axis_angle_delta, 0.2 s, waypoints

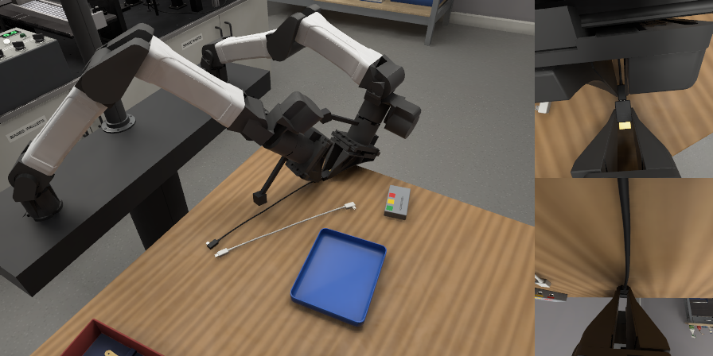R 488 87 814, 33 64 -69, -89 46 1, 10. L 505 121 814, -23 -45 -86, -89 46 0, 19. Camera 778 -531 1413, -42 62 -66, 85 52 -6

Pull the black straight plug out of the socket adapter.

right position: -0.1 -0.1 0.0; rotation: -0.82 0.51 -0.26 0.4; gripper: 0.0
left gripper: 0.9
